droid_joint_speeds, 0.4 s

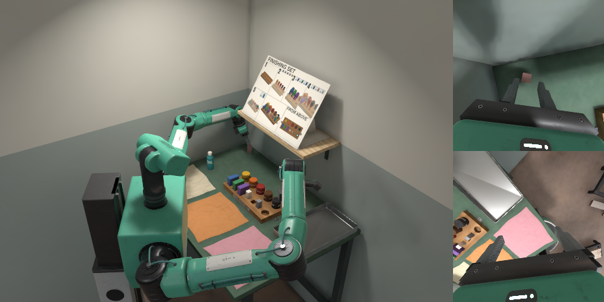R joints 106 9 -85 88 -74 98 -99, 534 68 267, 0 0 -100, 0 -100 0, 110. L joints -36 96 20 48 117 -64 -36, 454 914 83, 34 5 -94, 14 -99 0, 41. Torso joints 544. Base. Camera 253 -1123 1321, 3 84 -54, 100 -5 -1

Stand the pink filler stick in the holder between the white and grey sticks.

[0.00, 0.00, 0.00, 0.00, 0.00, 0.00, 0.00, 0.00, -0.19, 0.05, 0.01, -0.06, 0.18, 0.08, -0.10, 0.63, 0.000, 0.000, 0.000, 0.000]
